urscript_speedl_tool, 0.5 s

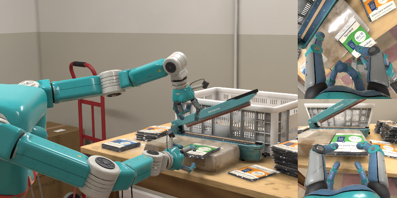R 123 499 1703, 60 13 79, 52 69 -50, 62, tips 0 -38 123, 38 0 123, 0 38 123, -38 0 123. L 138 374 1777, 23 95 20, 77 -5 -63, 47, tips 0 33 123, 73 0 123, 0 -28 123, 17 0 79. Camera 569, 0 17 99, 100 2 0

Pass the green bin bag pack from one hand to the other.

speedl(in_tool([0.009, 0.002, 0.039, -0.03, 0.01, 0.01]), a=5) # right
rq_move(148) # right
set_thumb([0.000, 0.010, 0.000]) # right
set_index([-0.011, 0.000, 0.000]) # right
set_middle([0.000, -0.011, 0.000]) # right
set_ring([0.011, 0.000, 0.000]) # right
speedl(in_tool([0.001, -0.001, -0.004, 0.00, -0.01, -0.01]), a=5) # left
rq_move(158) # left
set_thumb([0.000, 0.000, 0.000]) # left
set_index([0.000, 0.000, 0.000]) # left
set_middle([0.000, 0.000, 0.000]) # left
set_ring([0.000, 0.000, 0.000]) # left
